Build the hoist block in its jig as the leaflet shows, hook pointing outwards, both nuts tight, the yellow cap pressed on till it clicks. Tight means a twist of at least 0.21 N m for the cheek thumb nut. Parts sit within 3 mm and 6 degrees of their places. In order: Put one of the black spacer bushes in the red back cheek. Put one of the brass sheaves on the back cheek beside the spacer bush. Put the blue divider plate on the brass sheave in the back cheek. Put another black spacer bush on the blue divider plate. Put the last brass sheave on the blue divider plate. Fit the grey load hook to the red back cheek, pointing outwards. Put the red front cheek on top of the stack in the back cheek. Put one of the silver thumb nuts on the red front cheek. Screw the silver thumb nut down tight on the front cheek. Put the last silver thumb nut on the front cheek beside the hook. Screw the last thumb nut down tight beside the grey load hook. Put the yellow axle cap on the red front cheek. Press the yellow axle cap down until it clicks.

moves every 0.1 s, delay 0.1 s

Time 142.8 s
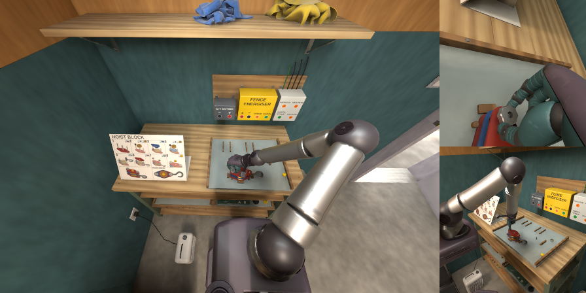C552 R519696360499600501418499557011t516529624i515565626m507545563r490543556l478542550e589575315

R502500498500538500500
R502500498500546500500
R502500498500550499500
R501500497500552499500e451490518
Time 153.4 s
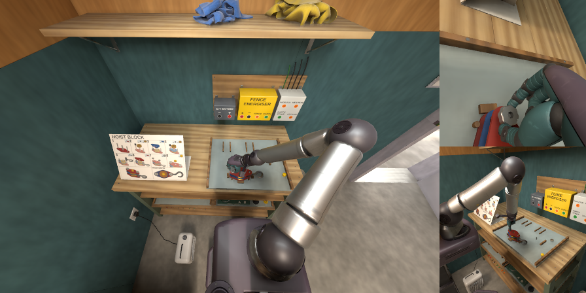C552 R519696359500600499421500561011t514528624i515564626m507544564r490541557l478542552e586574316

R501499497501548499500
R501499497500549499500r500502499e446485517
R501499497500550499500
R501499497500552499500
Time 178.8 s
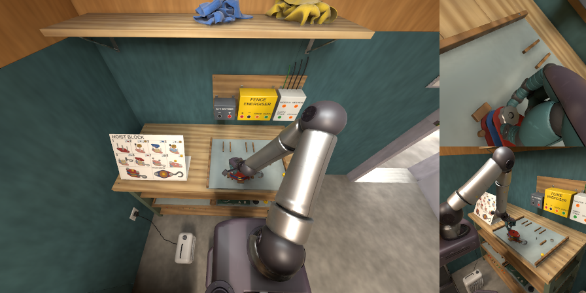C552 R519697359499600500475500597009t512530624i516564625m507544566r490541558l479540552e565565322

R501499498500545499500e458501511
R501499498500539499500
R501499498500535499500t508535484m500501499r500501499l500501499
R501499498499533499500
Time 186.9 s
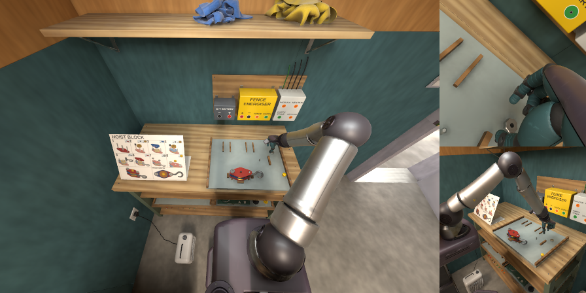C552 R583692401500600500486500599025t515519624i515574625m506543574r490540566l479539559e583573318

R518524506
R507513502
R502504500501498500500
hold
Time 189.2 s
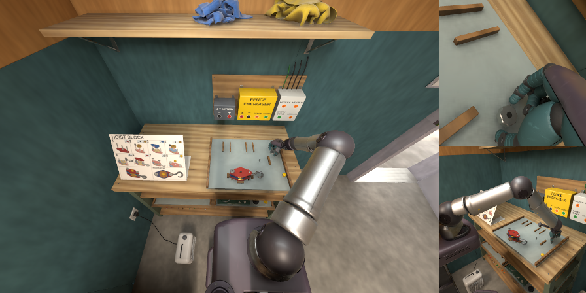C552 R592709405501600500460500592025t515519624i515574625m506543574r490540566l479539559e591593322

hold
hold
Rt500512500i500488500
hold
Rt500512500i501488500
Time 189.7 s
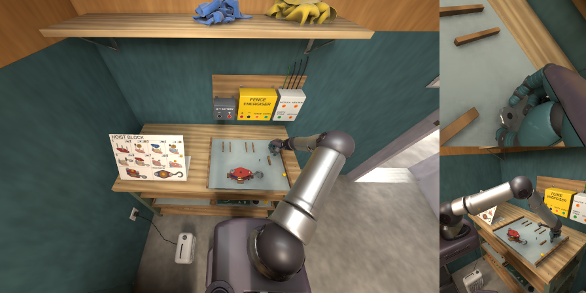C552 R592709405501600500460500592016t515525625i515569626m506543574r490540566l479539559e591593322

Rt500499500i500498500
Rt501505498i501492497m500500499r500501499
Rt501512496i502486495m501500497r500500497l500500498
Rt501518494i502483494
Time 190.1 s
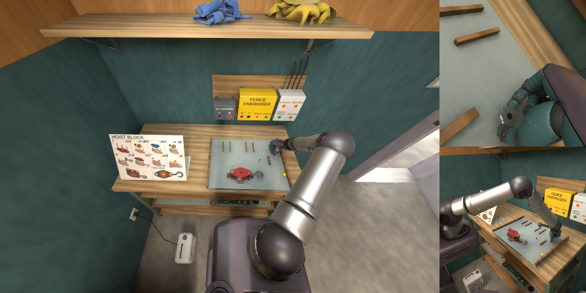C552 R592709405501600500460500592012t515527625i516564625m506543573r490540566l479539559e591593323

Ri502485495m500500497r500500497l501500497
R499492499t501518495i502484495m500500497r500500497e495494502
R498480498500498500500m500500497r500500497l501501497
R492468492500488500500t502517495m500500497r500500497
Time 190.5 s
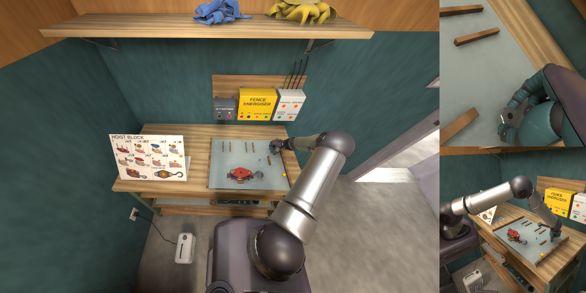C552 R592709405500600500460500592011t515528624i515563625m507544569r490540562l480539556e591593322

R482462482500472500500
R473464473500457500500m500500497r500500497l500500498
R468470468500448500500
R465477466500444500500m500500497r500501498l500500498
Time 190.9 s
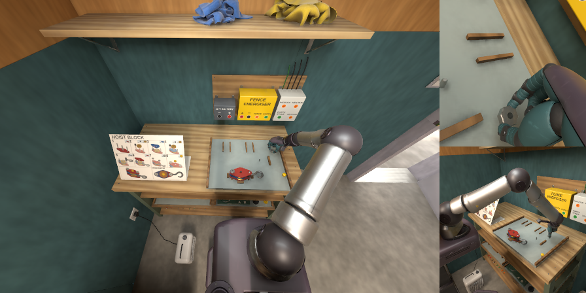C552 R586698400501600501434500575010t515528624i515564625m507544566r491540559l479540553e590585320

R465483465499443500500
R464486465499443500500e487499510
R464488465499443500500m500501499r499501499l500501499e483500513
R464490465499442500500e480499514
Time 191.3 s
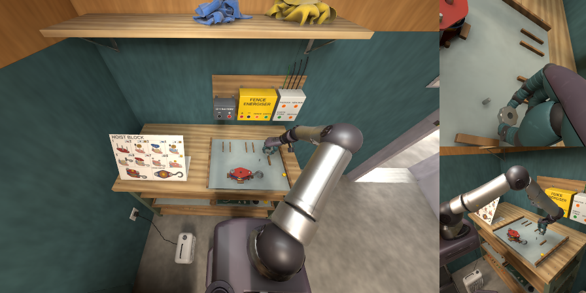C552 R575692389501600501402501522010t515528624i515564625m507544564r491541557l479540552e588583320

R464491465499442501500e477498514
R464492465499442500500m500501499r500501499l500501500
R464494465499442500500
R464495465499442500500
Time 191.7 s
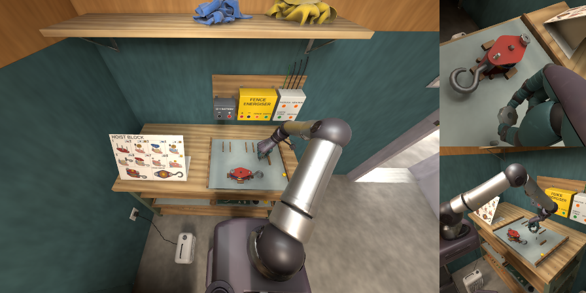C552 R564689378500600501409501459011t515528624i515564625m507545563r490542556l478541551e582582324

R464496465499442500500
R465497465499443500500
R464498466499443500500
R468501469499449500500
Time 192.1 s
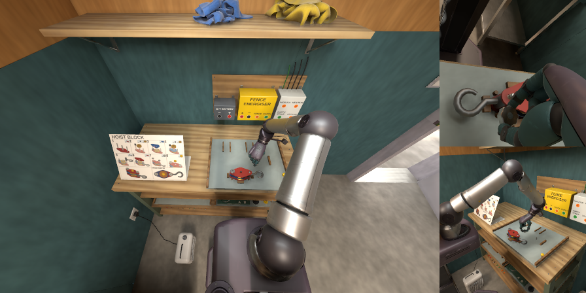C552 R553688367500600501452501413011t515528624i515564625m507545562r490542556l478541551e572578327

R474505475500459500500
R483506483500472500500
hold
hold
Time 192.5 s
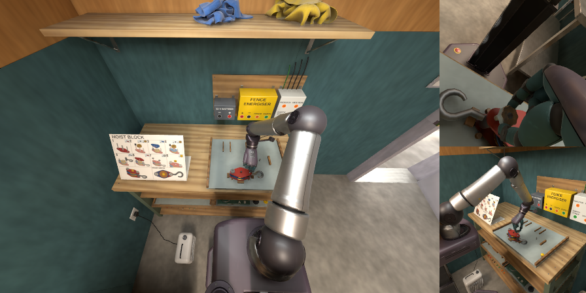C552 R545690359500600501494501400011t515528624i515564625m507545562r490542556l478541551e563575329

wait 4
R501500499
hold
hold
R501500498e504502500
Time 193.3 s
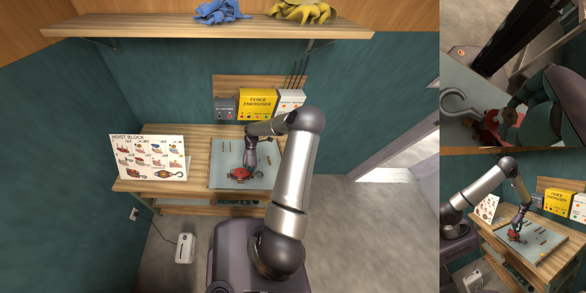C552 R544690359500600501497501400011t515528624i515564625m507545562r490542556l478541551e562575329

Re515507499
Re526513498
Re534519497
Re536522496
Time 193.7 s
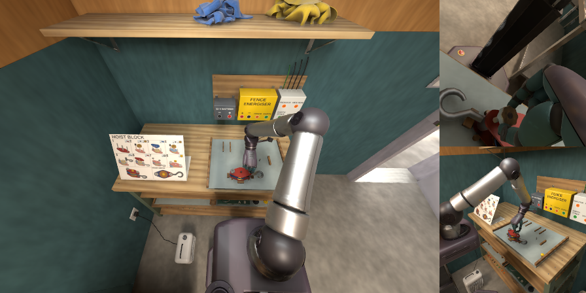C552 R545690358500600500497500400011t515528624i515564625m507545562r490542556l478541551e566576329

Re536525496
Re532526496
R500499500
hold
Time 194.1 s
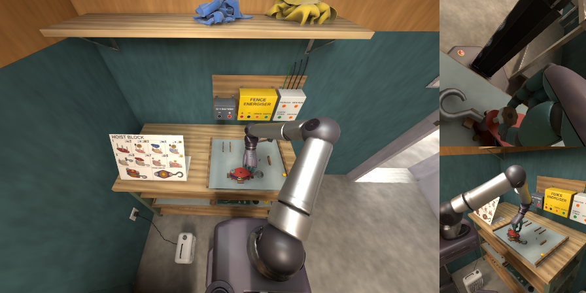C552 R544690358500600500497500400011t515528624i515564625m507545562r490542556l478541551e577584328

hold
hold
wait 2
R501500499500499501500
R503500499499499502500
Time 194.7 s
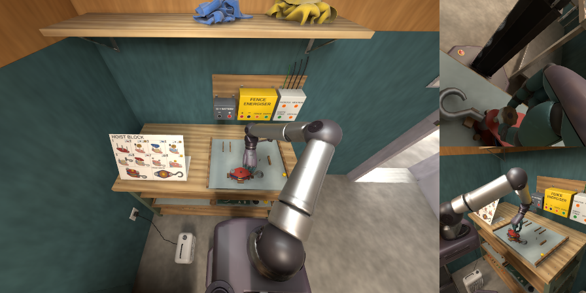C552 R544690359500600501497501400011t515528624i515564625m507545562r490542556l478541551e580586327

R503502498
R502504498
R501505498
R500506499
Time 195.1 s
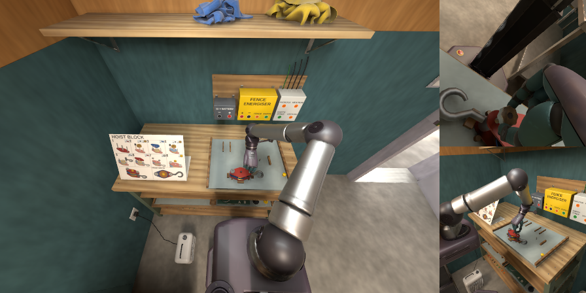C552 R545691358498600500498500400011t515528624i515564625m507545562r490542556l478541551e580586327

R500506499
R500506499
R500506499
R500507499
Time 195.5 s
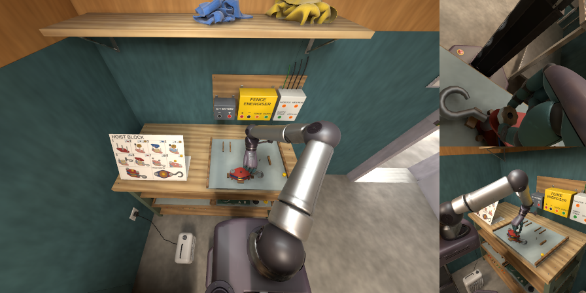C552 R545693358498600500498499400011t515528624i515564625m507545562r490542556l478541551e580588328

R500506499
hold
hold
R501500499
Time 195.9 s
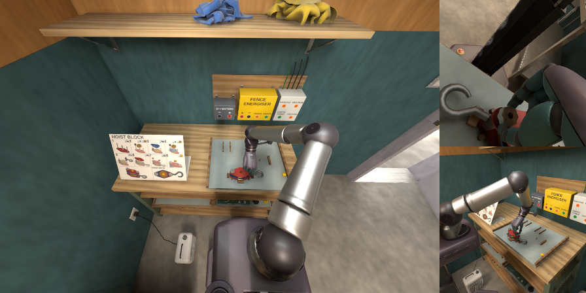C552 R545695358498600500498500400011t515528624i515564625m507545562r490542556l478541551e580589329

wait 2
R501499499500522500500t501515496r500501499e515504493
R500499499500544500500t501514496i503485495
R500499499500562500500t501513497i502486496
R500499499500568500500t502512497i502487496
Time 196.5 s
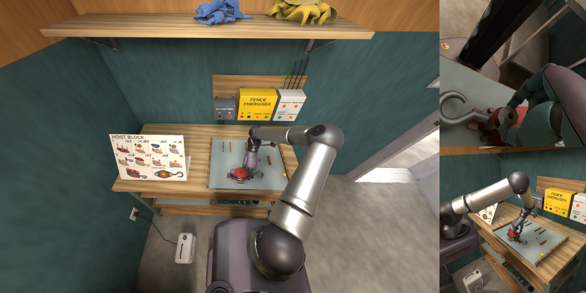C552 R545695358498600500471500404011t514528624i516564625m507545562r490543556l478541551e584590327

R500499499500571500500
R501499499500571500500t503512497i502488496
R501499499499572500500
R501500499499571500500
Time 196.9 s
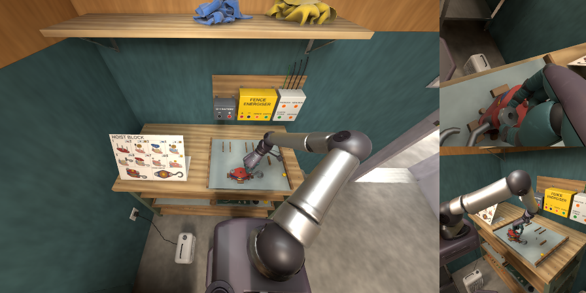C552 R545696358500600501412500452012t514528624i515564625m507545562r490543556l478541551e595587316

R501500498499569500500
R502499498500564500500t503511497i501488497
R502499498500551500500
R502499498500537500500
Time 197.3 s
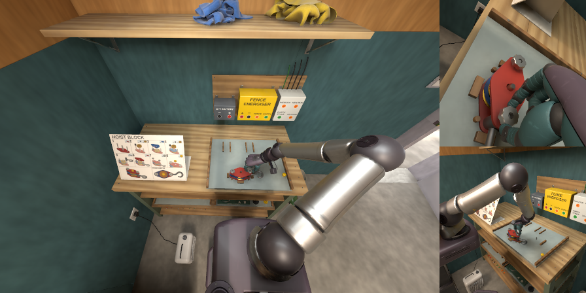C552 R545696359500600500403500524011t514529624i515565625m507545562r490543556l478541551e601580305

R501500498500526500500
R501500498500521500500
R501500498500519500500
R501500498500519500500
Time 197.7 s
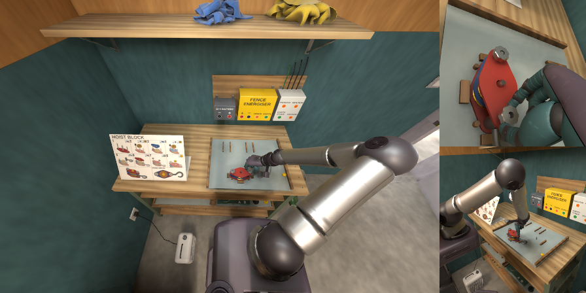C552 R545696359500600500415500552011t514529624i515565626m507545562r490543556l478541551e602576301

R501500498500518500500t503509498
R501500497501518500500
R501500497501518500500
R500500497500518500500
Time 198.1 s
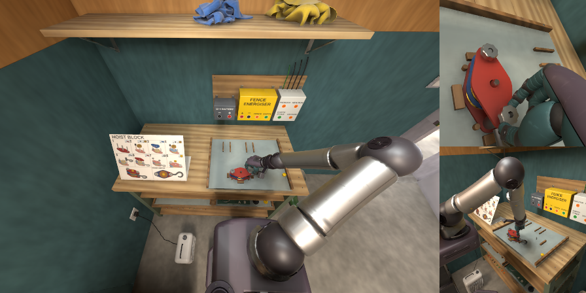C552 R545696359499600500427499569011t515530624i515566626m507545562r490543556l478541551e602575299

R500500498500518499500
R500500498500518499500
R500500498500518499500
R500500497500518500500
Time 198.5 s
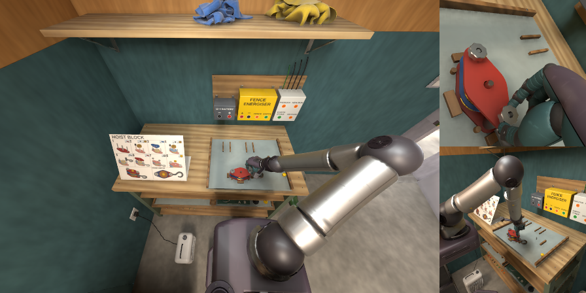C552 R545696358500600500443500582011t516529624i515565626m507545562r490543556l478541551e602574299

R500500498500517500500
R500500497500517500500
R500499499500495500500
hold
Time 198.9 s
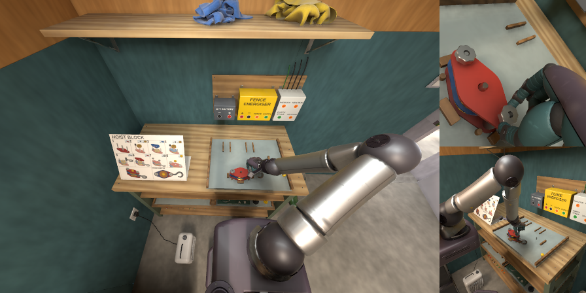C552 R545696358499600501459499591011t516529624i515565626m507545562r490543556l478541551e601574300

hold
Rt499509498i502487496
hold
R499500498500508500500
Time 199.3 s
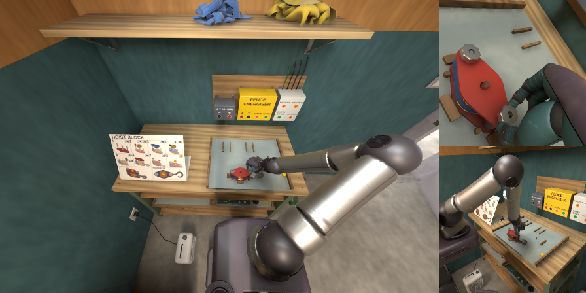C552 R545696359499600500449499586011t517529624i515565626m507545562r490543556l478541551e601574300

R499500497500523500500
R499500497500537500500e492502513
R499500497500545499500
R499500497500549499500e486509526
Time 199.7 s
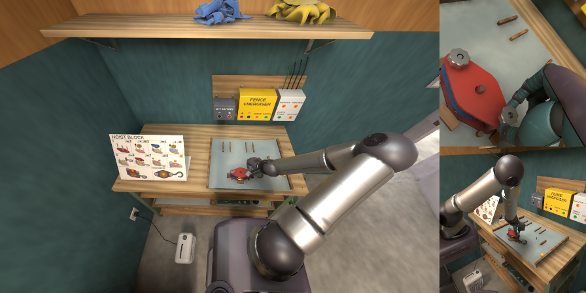C552 R545696359499600501473499596011t515529624i515565625m507545562r490543556l478541551e600574301

R499500497500551499500
R499500497500552499500
R499500496500554499500e477518537
R499500497499555499500e475521537
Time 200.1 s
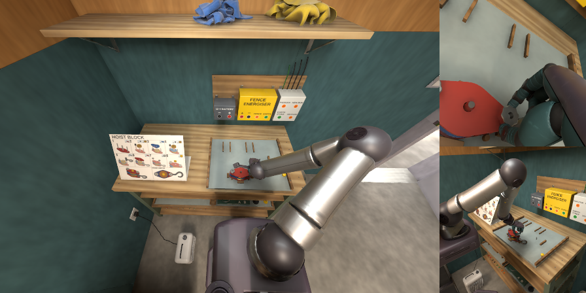C552 R545696359500600501528499596011t514529624i515564625m507545562r490543556l478541551e595577310

R498500497499557500500
R498500497499558500500
R498500497499560499500e477526531
R498500497499555499500
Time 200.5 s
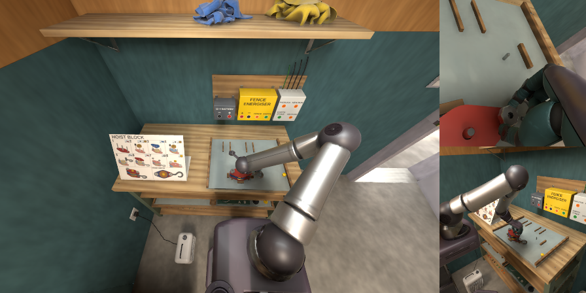C552 R545696359499600501580500561011t514529624i515565625m507545562r490543556l478541551e587583321

R498499497499544499500
R498499497500533500500
R498499497500526500500
R498500498500524500500
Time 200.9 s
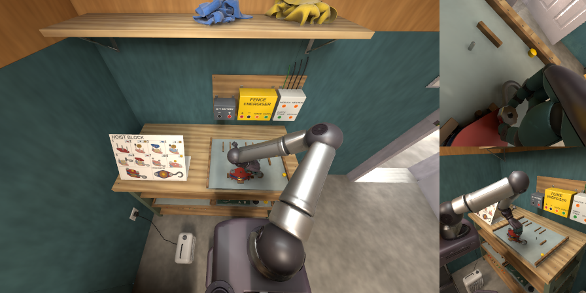C552 R545695358500600501599500516011t515529624i515565625m507545562r490543556l478541551e583589327

R498500498499523500500
R498500498499523500500e498512506
R498500499500522500500
R499500499500522500500
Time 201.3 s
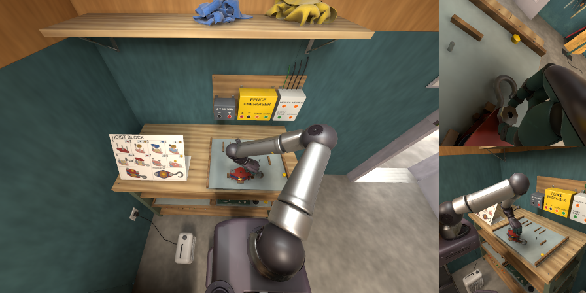C552 R545696358501600500600499490011t515529624i515565625m507545562r490543556l478541551e581592329

R499500499500522500500
R499499499500523501500
R499500499500523501500
R499500499500530501500e503513502
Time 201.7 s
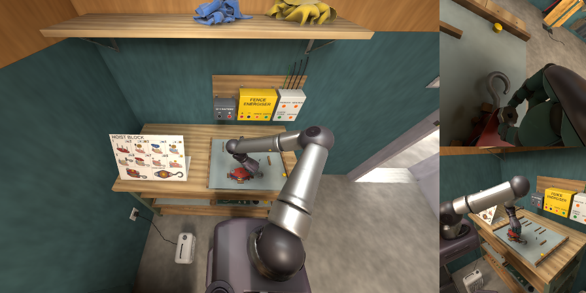C552 R545696358501600500594500466011t515529624i515565625m507545562r490543556l478541551e581595330

R499500499500543500500
R499499499500549500500
R499499499500543500500
R499499499500533500500
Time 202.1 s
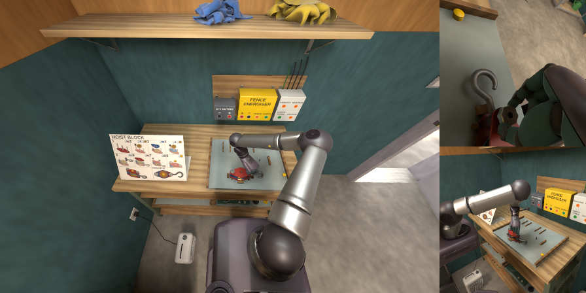C552 R545696358500600500570500428011t515529624i515565625m507545562r490543556l478541551e582599331

R500500499500526500500
R500500499500523500500e508509497
R500499499500522500500
R500499499500530500500
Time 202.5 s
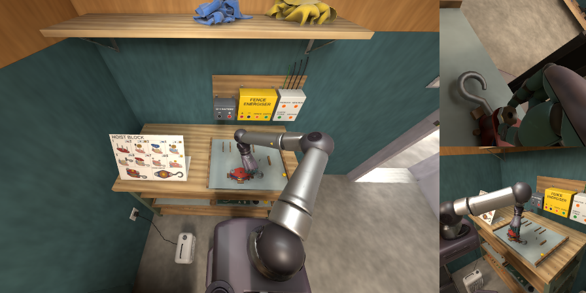C552 R545696358501600500545500411012t515528624i515564625m507545562r490543556l478541551e585602330

R500500499500543500500
R500499499500493500500
hold
hold
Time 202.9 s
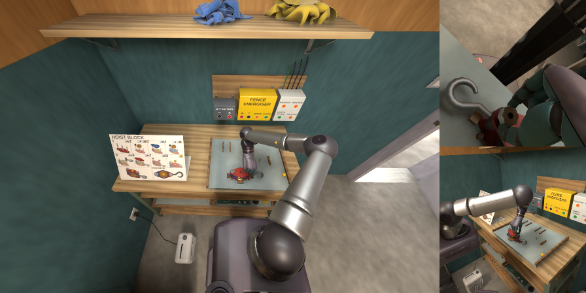C552 R544696358500600500527500404012t515528624i515564625m507545562r490543556l478541551e588604328

hold
hold
R500500499500498500500t499506499i501493499
R500500499500497500500t500501500i500499500
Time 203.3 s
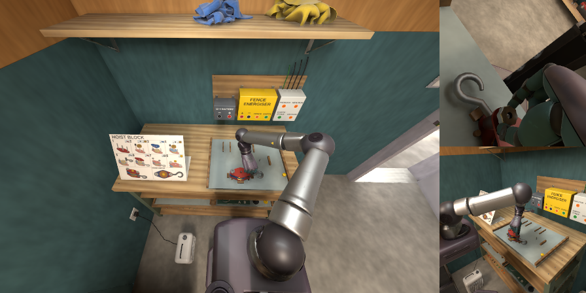C552 R545696358501600500541500409012t516528624i515564625m507545562r490543556l478541551e585602330

R500499499500496500500t500498500i500502500
R500499499500493500500t500496500i500504500
R500500499500477500500t499492500i500508500m500500502r500499502l500499502
R500500500500458500500i500508500m500498507r500498504
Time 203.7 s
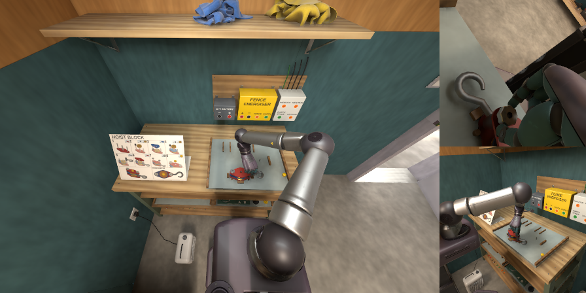C552 R545696358501600500546500411017t516525625i515568626m507545562r490543556l478541551e585602330

R500499499500441500500i500505500m500498507l500498505e489485503
R500499499500433500500m500499507r500499506
R500499498500429500500m499500505
R499499498500428500500m499500504r500500504l501500502
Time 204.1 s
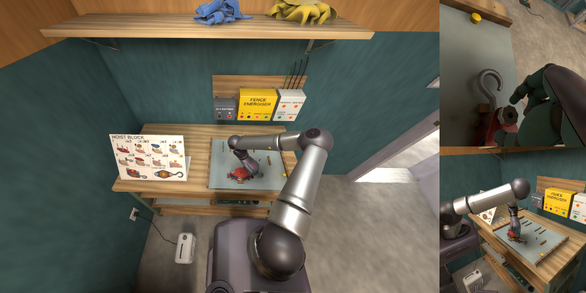C552 R545696358500600500589500455025t516519625i515574626m507543571r490541562l478539556e582598330

R499499497500427500500t499500500l501500502e508472485
R500499497500427500500r500500502
R500499497500427500500l500500502
R501499497500427500500e525471467
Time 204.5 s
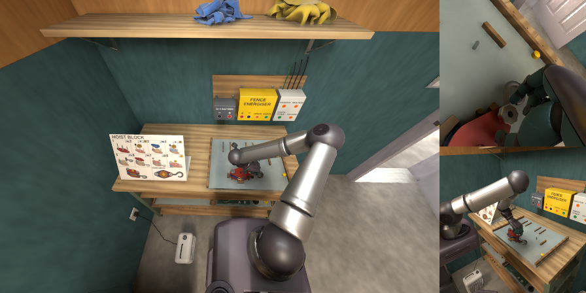C552 R545696358500600500594500534025t515519625i515574626m506543573r490541565l479539558e583589327

R501499497500427500500r500500501
R502499497501427500500e533475454
R502499498501427500500
R502500498501428500500e530482453
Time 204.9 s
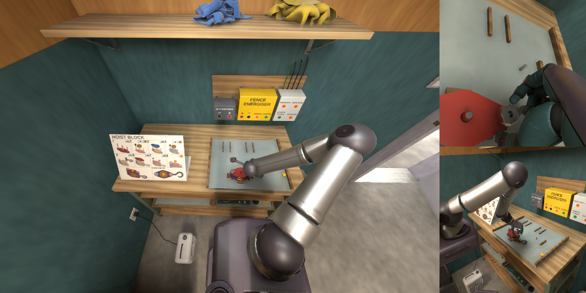C552 R545696358500600500539500592025t515519625i515574626m506543573r490541566l478539559e591579316

R502499498501429500500
R503499499500430500500
R503499499500431500500
R503500500500431500500
